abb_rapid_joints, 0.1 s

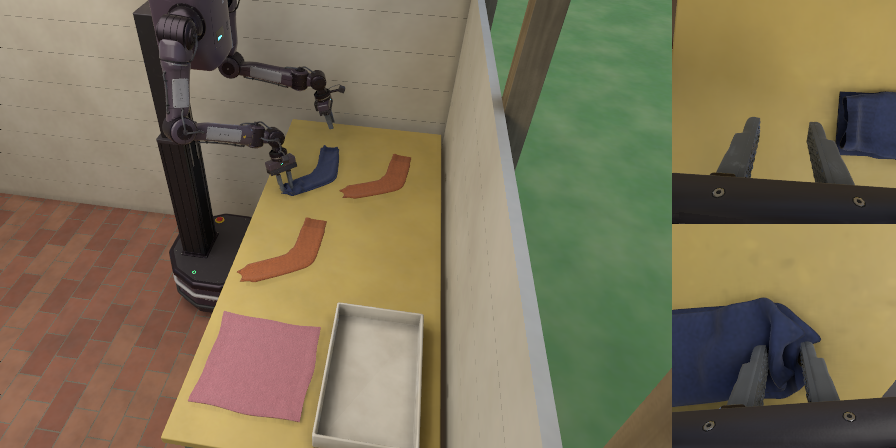R joints -4 21 -43 89 14 -69 84, 380 -152 16, 23 -18 -96, -77 -64 -6, 28. L joints -3 -4 1 90 13 -69 -11, 494 233 88, 29 2 -96, 8 -100 0, 41. Torso joints 930. Base. Camera 787 -1697 1280, -10 73 -68, 99 16 3
T_ROB_R: MoveAbsJ [-4.0,20.9,-43.2,88.5,13.9,-68.7,83.6], vmax, fine, tool0;
T_ROB_R: g_MoveTo 27.7;
T_ROB_L: MoveAbsJ [-2.8,-3.8,1.1,89.6,13.2,-69.3,-10.5], vmax, fine, tool0;
T_ROB_L: g_MoveTo 40.5;
Set_torso [929.8];
Set_base [0.0,0.0,0.0];

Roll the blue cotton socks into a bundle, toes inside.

T_ROB_R: MoveAbsJ [-2.5,20.1,-44.3,86.9,14.5,-68.8,83.7], vmax, fine, tool0;
T_ROB_R: g_MoveTo 0.0;
T_ROB_L: MoveAbsJ [-2.9,-3.8,1.0,89.8,13.3,-69.3,-10.5], vmax, fine, tool0;
Set_base [0.0,-0.1,0.0];
